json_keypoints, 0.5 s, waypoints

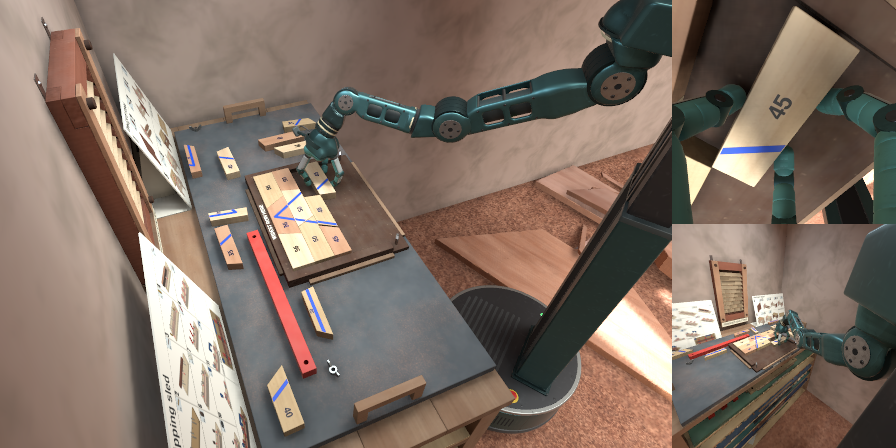R 653 257 56, 1 0 -100, -56 -83 0, 59, tips 0 -42 153, 31 18 152, -31 18 152. Base. Camera 87 1047 872, 38 -58 -72, -83 -55 1
{"arm": {"points": [652.0, 257.4, 175.6, 674.6, 290.3, 55.7, 630.6, 224.3, 55.5], "thumb": [0.0, -41.9, 152.7], "index": [31.0, 17.9, 152.0], "middle": [-31.2, 18.0, 151.6]}, "base": [0.0, 0.0, 0.000]}

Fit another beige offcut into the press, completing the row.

{"arm": {"points": [652.2, 257.8, 175.1, 678.4, 296.0, 55.1, 627.2, 219.3, 55.0], "thumb": [0.0, -44.2, 152.5], "index": [38.6, 22.3, 152.0], "middle": [-37.9, 22.0, 152.7]}}
